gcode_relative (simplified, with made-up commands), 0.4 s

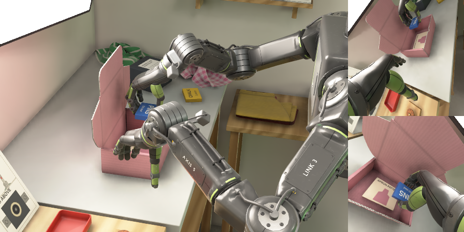R 538 -52 119, 4 0 -100, 100 1 4, 45, tips 15 13 124, 21 72 125, 4 72 125, -13 73 121, -27 68 109. L 471 225 122, 8 -2 -100, -66 74 -7, 96, tips 15 12 123, 21 -106 124, 4 -106 125, -13 -107 122, -28 -104 102. Base. Camera 205 1264 856, 16 -86 -48, -98 -20 3

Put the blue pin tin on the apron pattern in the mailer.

T1 G91 G1 X0.6 Y-0.4 Z-22.0 A0.0 B0.0 C0.0 S30.2
